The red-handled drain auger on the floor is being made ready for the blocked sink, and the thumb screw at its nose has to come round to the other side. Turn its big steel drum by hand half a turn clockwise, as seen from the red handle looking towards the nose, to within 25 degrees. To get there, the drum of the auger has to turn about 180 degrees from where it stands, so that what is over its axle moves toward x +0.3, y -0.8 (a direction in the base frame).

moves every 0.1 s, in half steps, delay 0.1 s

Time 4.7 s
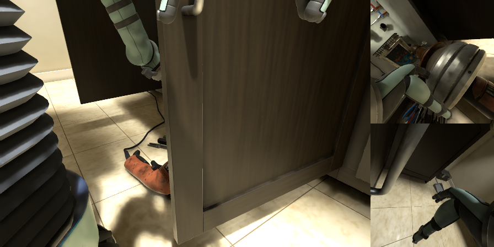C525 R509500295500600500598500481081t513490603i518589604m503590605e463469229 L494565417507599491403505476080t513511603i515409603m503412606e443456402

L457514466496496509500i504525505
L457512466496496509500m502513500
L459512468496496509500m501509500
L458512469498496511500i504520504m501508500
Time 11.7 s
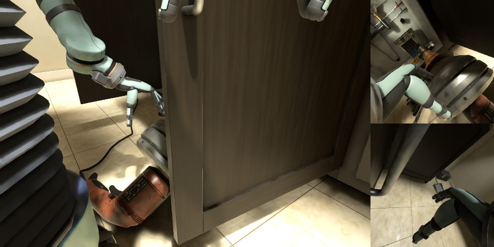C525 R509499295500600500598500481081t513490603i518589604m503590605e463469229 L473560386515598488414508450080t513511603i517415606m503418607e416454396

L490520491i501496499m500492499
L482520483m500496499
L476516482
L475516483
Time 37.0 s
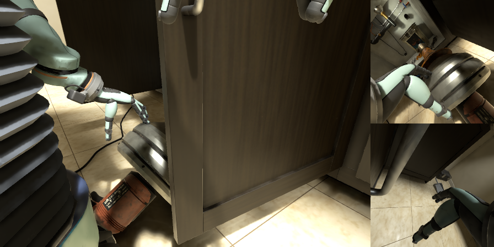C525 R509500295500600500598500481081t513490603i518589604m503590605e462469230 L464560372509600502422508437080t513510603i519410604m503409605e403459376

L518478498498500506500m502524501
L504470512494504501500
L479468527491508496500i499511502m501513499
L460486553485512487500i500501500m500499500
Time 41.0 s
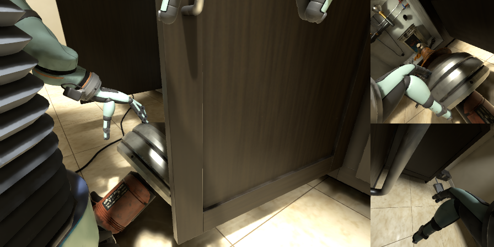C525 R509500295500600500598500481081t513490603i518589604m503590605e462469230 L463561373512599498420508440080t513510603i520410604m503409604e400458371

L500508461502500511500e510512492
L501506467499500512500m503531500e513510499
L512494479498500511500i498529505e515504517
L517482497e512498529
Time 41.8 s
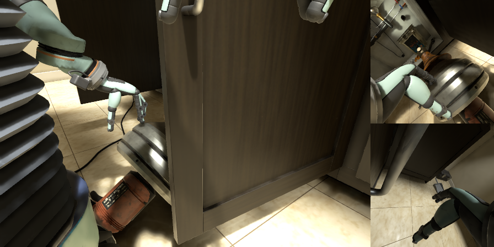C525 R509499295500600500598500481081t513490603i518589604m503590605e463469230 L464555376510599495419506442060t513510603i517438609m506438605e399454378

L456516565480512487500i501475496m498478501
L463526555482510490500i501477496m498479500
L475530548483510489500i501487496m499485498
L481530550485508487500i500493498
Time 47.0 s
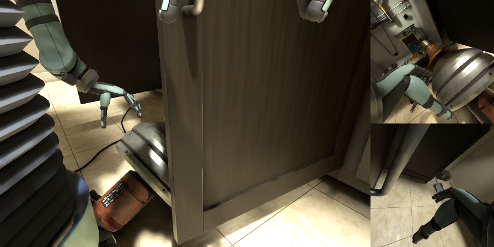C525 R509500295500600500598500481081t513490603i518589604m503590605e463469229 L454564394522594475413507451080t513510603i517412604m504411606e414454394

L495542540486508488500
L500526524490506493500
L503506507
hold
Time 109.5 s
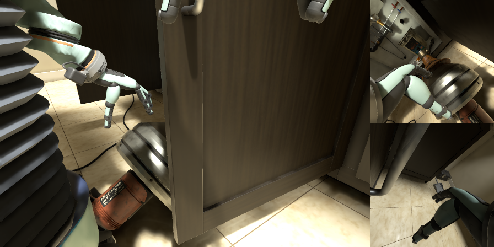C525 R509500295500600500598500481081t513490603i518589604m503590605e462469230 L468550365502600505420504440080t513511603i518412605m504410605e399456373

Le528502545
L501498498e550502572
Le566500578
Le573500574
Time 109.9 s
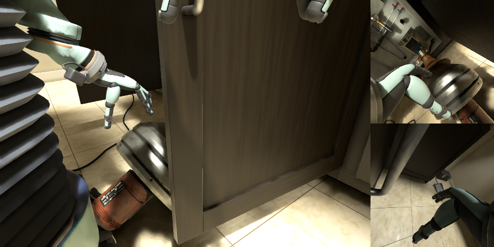C525 R509500295500600500598500481081t513490603i518589604m503590605e463469230 L468550364502600505420505440080t513511603i518412605m504410605e408456386

Le579500565
L498496499499500502500e580500554
L497486501493488503500e549494535
L497474501486476503500e510488517
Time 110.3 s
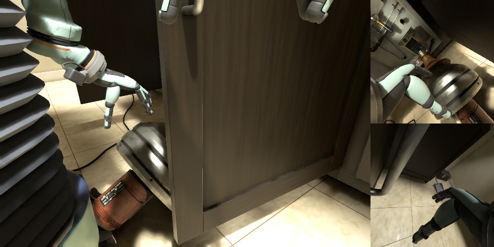C525 R509500295500600500598500481081t513490603i518589604m503590605e463469230 L468549365502600504421504439080t513511603i518412605m504410605e421456396

L493468493484472502500e490486508
L488466489484470502500
L484470484483470500500
L480476479483470500500
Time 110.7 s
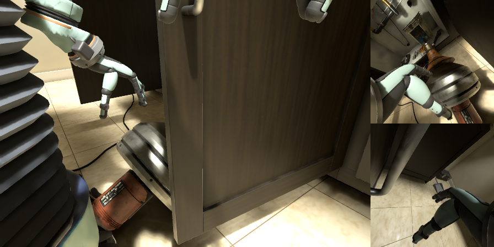C525 R509500295500600500598500481081t513490603i518589604m503590605e462469230 L466543363501600492437494423080t513511603i518412605m504410605e420453398

L478486478484470502500
L475494476486470500500
L475504476484470499500
L478514478483470500500
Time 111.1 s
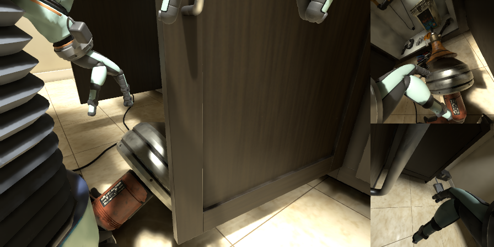C525 R509500295500600500598500481081t513490603i518589604m503590605e462469230 L461541357504598480456484412080t513511603i518412605m504410605e415452396

L482524483484470502500
L486528486484470502500
L487530487483470500500
L490532491483470500500
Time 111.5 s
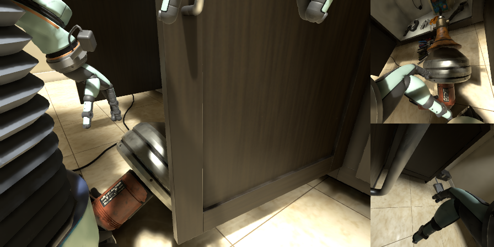C525 R509500295500600500598500481081t513490603i518589604m503590605e462469230 L457548353510594468481470407080t513511603i518412605m504410605e411455390

L492532494484470502500
L493530496484470502500
L494532498483470500500
L494534498483470500500
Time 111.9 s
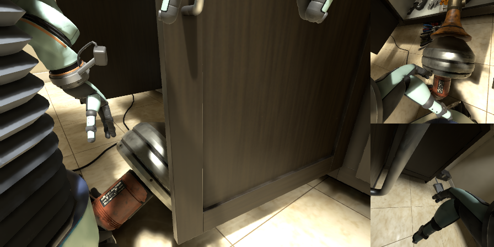C525 R509500295500600500598500481081t513490603i518589604m503590605e462469230 L456556351518589459503458409080t513511603i518412605m504410605e410457386

L494534498486470500500
L497536498484470502500
L498536499484472502500
L497534501486470500500
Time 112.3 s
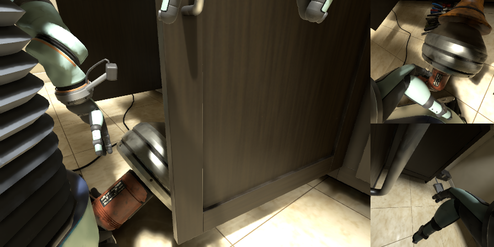C525 R509500295500600500598500481081t513490603i518589604m503590605e462469230 L456564351528584453524447419080t513511603i518412605m504410605e411460382

L498532499484472499500
L502530489483474500500e578514545
L500530500489482502500e623512575
L496532517498492503500e604512543
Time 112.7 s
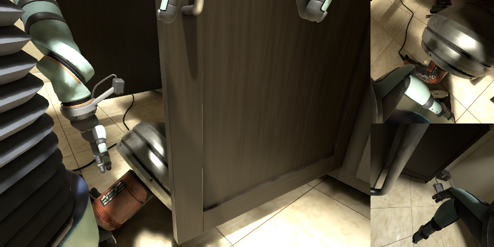C525 R509500295500600500598500481081t513490603i518589604m503590605e462469230 L456572350537579450538439431080t513511603i518412605m504410605e424463388

L501532510e580516510
L501534506e574518494
L501528506e560516490
L502516504e540510491
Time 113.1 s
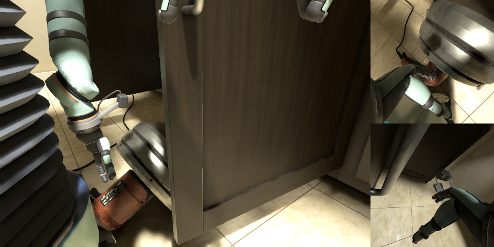C525 R509500295500600500598500481081t513490603i518589604m503590605e462469229 L456580352537579451539439431080t513511603i518412605m504410605e439467388

L502508501e523506494
Le511504498
hold
hold
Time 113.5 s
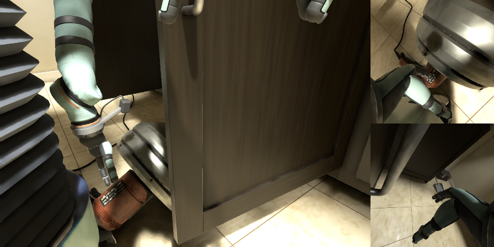C525 R509500295500600500598500481081t513490603i518589604m503590605e463469230 L456581352537579451539439431080t513511603i518412605m504410605e442467387

hold
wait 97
L499514497e523510484
L501530496e541518467
L506526499e536516469
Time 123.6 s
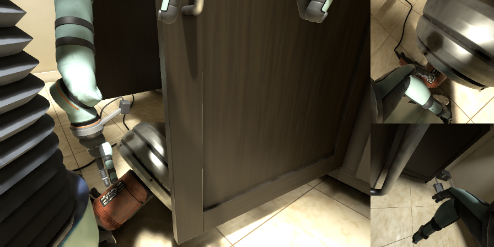C525 R509500295500600500598500481081t513490603i518589604m503590605e463469230 L456584351537579451539439431080t513511603i518412605m504410605e446469384

L508516506501500498500e524510478
L508508510501502498500e524506490
L513506516503504499500e529502496
L515504520503506499500i503494498e531502497
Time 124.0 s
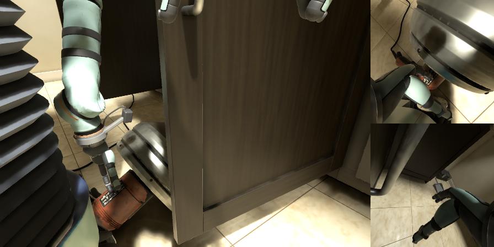C525 R509500295500600500598500481081t513490603i518589604m503590605e462469230 L457587353536579451539440430080t513511603i514417606m504410605e451470382

L519504522502506497500i506491497e531500497
L519504525503506495500i508488496e529500496
L523504527503508495500i510484495m502496500e528500495
L524504528504508493500i512481494m502494500e526500491
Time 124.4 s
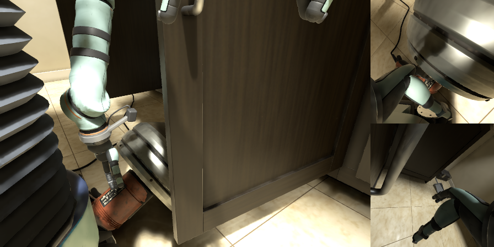C525 R509500295500600500598500481081t513490603i518589604m503590605e463469230 L458587356534581451538441428078t513511603i510423607m502415605e458470382

L528506531506508492500i514478493m503492500e525500488
L526508530504510493500i515476492m503491500e521502487
L526508530503510492500i516474490m503490499e519502486
L524510528503506492500i516472489m503489498e517504485
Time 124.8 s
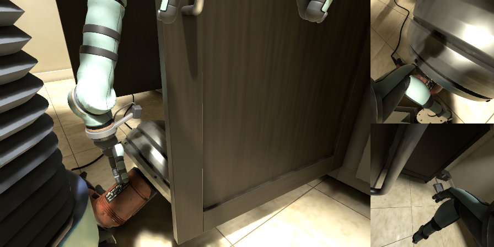C525 R509500295500600500598500481081t513490603i518589604m503590605e462469230 L461586360532582452534443425078t513511603i512423607m503416606e465469381

L525510527504508493500i517470487m502488498e516504484
L526510525504508493500i517469486m501488498e514506483
L526510525503506492500i516468485m500488498e510504482
L523510520500504493500i517469484e502506487
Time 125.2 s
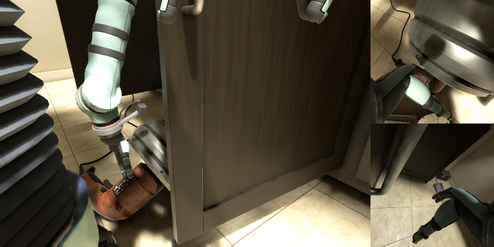C525 R509500295500600500598500481081t513490603i518589604m503590605e462469230 L463586364531583453530445422080t513511603i516419606m505412606e470468379

Li516470484m499490498
L497500498500500500500t500496501i515473485m499497498
Li515473485m499500499e494502501
Lt500497501i512480487m499507501
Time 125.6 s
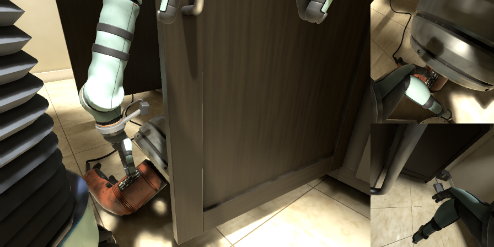C525 R509500295500600500598500481081t513490603i518589604m503590605e463469230 L463586364530583453530446422080t513509604i524407603m504405604e472468379

Li507483489m499508501
Li505484490
L501502498497502501500t500503499i504483489m500500501e505502482
L497496493496506499500i503484489m500498500e536502450
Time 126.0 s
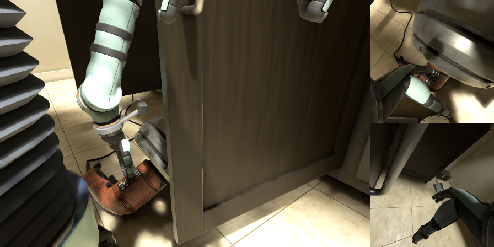C525 R509500295500600500598500481081t513490603i518589604m503590605e463469229 L463586364530583454530446422080t513507604i525406602m503413605e473468377

L498492492494510498500i501487491e536500457
L501494474493518500500i494504504m500499500e515500481
L501502452493526503500i491514510e506504477
L505514450493528503500i494515510e510514432
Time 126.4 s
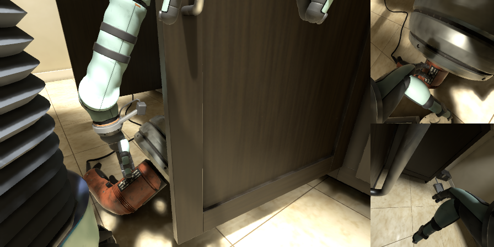C525 R509500295500600500598500481081t513490603i518589604m503590605e463469230 L462586359525581447522442421080t513510603i524394595m503410605e478469370

R498498499 L511528459494528501500i496514507e497522411
L514532476497522501500e476522443
L509528497e463518480
L500518514503502499500
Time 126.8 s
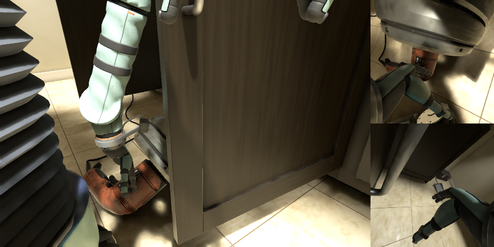C525 R509500295500600500598500481081t513490603i518589604m503590605e463469230 L464592352514579441508439421080t513510603i518410604m503410605e474473358

L492506523504500501500
L484500528506502502500
L479500532505506503500m499492498
L479500532505512503500m499487497
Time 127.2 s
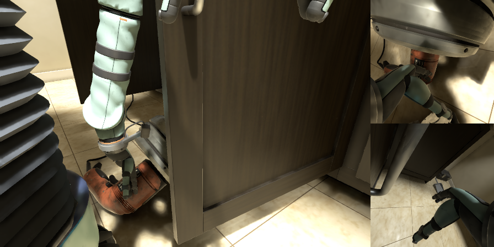C525 R509500295500600500598500481081t513490603i518589604m503590605e462469229 L463594356512581443507442419080t513510603i518414605m504422607e471474359

L477500530507516504500i499495498m499482497
L481500528505518503500i499494498m500480496
L484500528503518502500m500480496
L487500527503518502500i500494498m501478495
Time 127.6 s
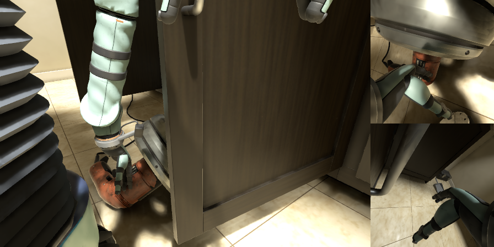C525 R509500295500600500598500481081t513490603i518589604m503590605e462469230 L458594361502583445499445417080t513510603i517414605m502420607e469474361

L487500527503520502500i501494498m502477494
L488502528503520502500i501494498m502477493
L491502528504520501500m503478493
L495496514500516500500m503478493
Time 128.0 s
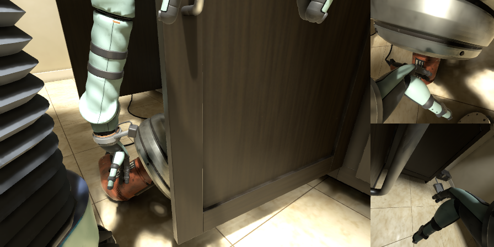C525 R509500295500600500598500481081t513490603i518589604m503590605e462469230 L453595366492585448489448415080t513510603i517410604m501415606e467475362

L501486496497506498500i501497499m504479493
L502474489i500501500m505482493
L497460501498502499500i500503501m506489495
L494458520503500499500i500503501m504497499
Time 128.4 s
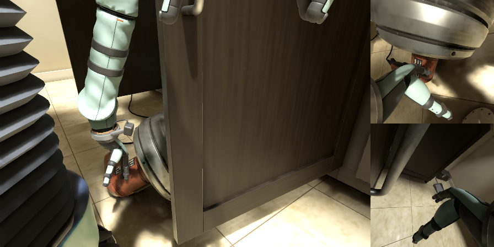C525 R509500295500600500598500481081t513490603i518589604m503590605e463469230 L453591366490585448485447416080t513510603i518409603m504396600e475472364

L495468540507500500500m500508504
L495482540m498515506
L497492519m497514505
hold
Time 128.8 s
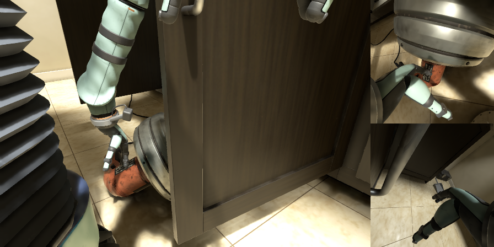C525 R509500295500600500598500481081t513490603i518589604m503590605e463469230 L452586373490587451485450415080t513511603i518411604m505404604e478469369

Lm499504501
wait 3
L500496500
hold
hold
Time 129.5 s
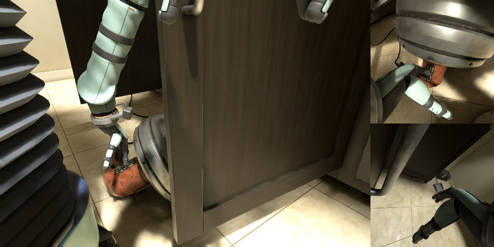C525 R509500295500600500598500481081t513490603i518589604m503590605e463469230 L452586373490587451485450415080t513510603i518411604m503410605e478469369

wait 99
L495500504504496493500
L484504502507492486500e455506535
L493506507508488481500e433500564
L507506512506482477500e435502546
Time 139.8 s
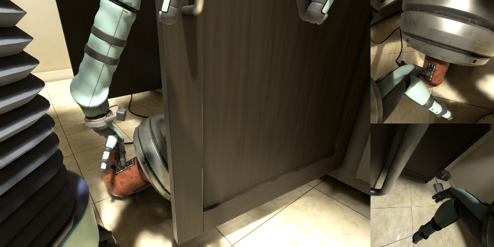C525 R509500295500600500598500481081t513490603i518589604m503590605e462469230 L450587373497589454486454412080t513510603i518411604m503410605e473470372

L509506508500482478500e449506519
L505506503e466506504
L508504503e484502499
L516502506499500497500
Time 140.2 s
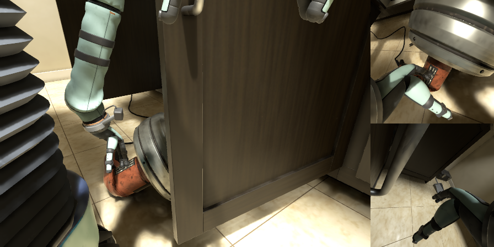C525 R509500295500600500598500481081t513490603i518589604m503590605e462469230 L452589375511589456489457410080t513510603i517412604m503410605e462471378

L522502507501500496500
L527502506i503496499
L532502507499502497500i505493498
L535504509499504494500i508491498
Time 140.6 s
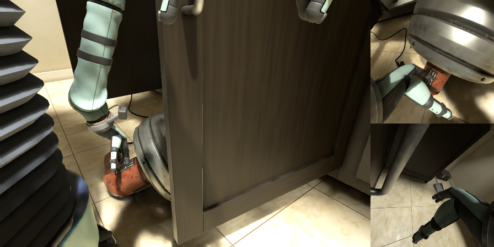C525 R509500295500600500598500481081t513490603i518589604m503590605e462469230 L455589377512590458490458410080t513510603i511419606m501413606e463470379

L538504509i510488497m503496500
L540506508497504493500i512486496m503494499
R499498502 L543508507i513483495m503492499
L540508508497506491500i513483496m503491499
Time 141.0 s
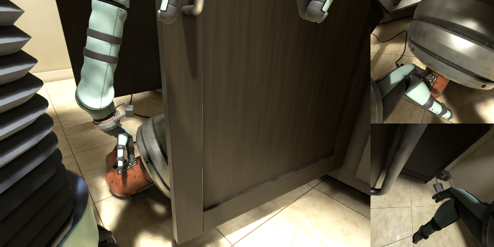C525 R509500295500600500598500480081t513490603i518589604m503590605e462469230 L459588379513590459490460409078t513510603i512422605m503416606e465470379

L542506509i510482495m503489499
L540506508497504493500i511482495m502488498
L540506508497504493500i511482494m502489498
L538508509497506493500i512482493m502489498
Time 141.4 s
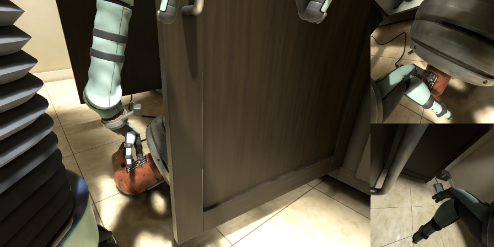C525 R509500295500600500598500481081t513490603i518589604m503590605e462469230 L464588381515590460489461409080t513510603i515420607m504413605e466469379

L538508509497506493500i513482492m501490498
L538506509i513481491m500490498
L534506506494504494500i513480491
Li513480490m499491499
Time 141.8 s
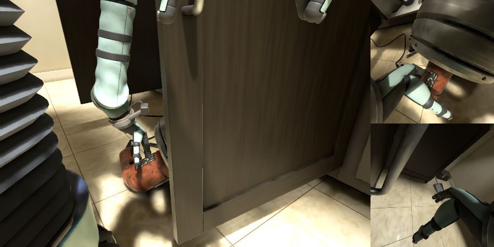C525 R509500295500600500598500481081t513490603i518589604m503590605e462469230 L468588383517590461487463408080t513510603i518417606m506409605e466469379

L517506500495504497500i511481490m498493499
Li510482490m498496500
Li509484490m497498500
Li506485491m498501501
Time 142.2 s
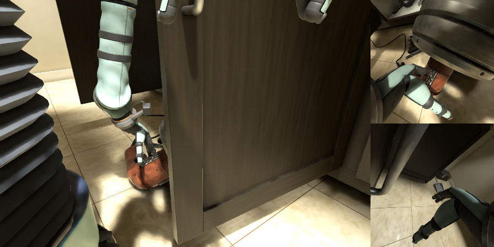C525 R509500295500600500598500481081t513490603i518589604m503590605e462469230 L469589383518590461486463408080t513510603i523410604m504403604e466470379

L516504498494506498500i504485491m498502501
L523504501496508499500i503486492m499504501
L532504502496508499500i505486492m500505501
L537506503i504485492m501504501
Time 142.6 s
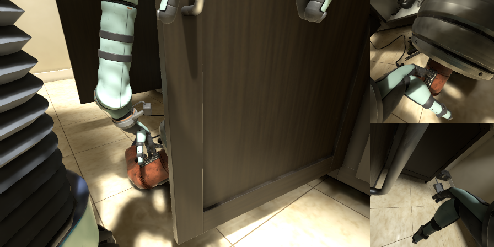C525 R509500295500600500598500481081t513490603i518589604m503590605e462469230 L470589384517591462485464408080t513510603i519411604m502406605e466469379

L541506504493506496500m501503500
L540506501492504494500m501503500
L539506500m501502500
L539506500492504497500i509489494m501500500
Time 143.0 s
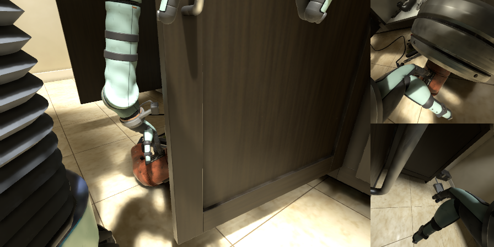C525 R509500295500600500598500481081t513490603i518589604m503590605e462469230 L476589385519591463485465408080t513510603i515405602m503411605e468469378

L539506500493504496500i510492495
L540504498i510494497
L540504498491504496500i510497498
L540504498489504495500i511498499
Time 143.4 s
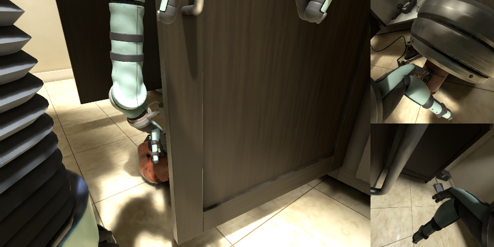C525 R509500295500600500598500481081t513490603i518589604m503590605e462469230 L481589387521591464486467407080t513510603i514403600m503410605e468470377

L540502498489506495500i513500500
L539502495489506495500i513501501
L541504494489506495500i514501501
L541504494489506495500i512501501
